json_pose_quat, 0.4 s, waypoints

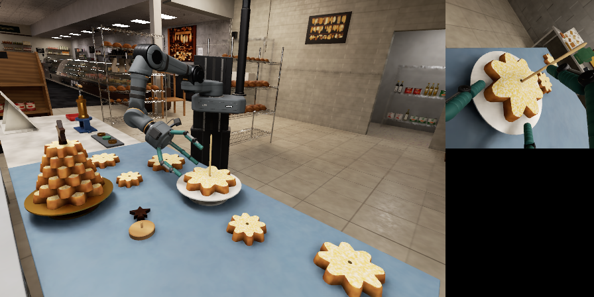R 604 -21 912, 33 82 -47, 17 44 88, 126. Camera 1381 80 1249, -94 0 -33, -2 100 6
{"arm": {"position": [0.604, -0.021, 0.912], "rotation": [0.099, 0.163, 0.843, 0.503], "gripper": 0.126}}

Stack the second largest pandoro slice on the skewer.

{"arm": {"position": [0.562, -0.070, 0.938], "rotation": [0.110, 0.186, 0.839, 0.500]}}
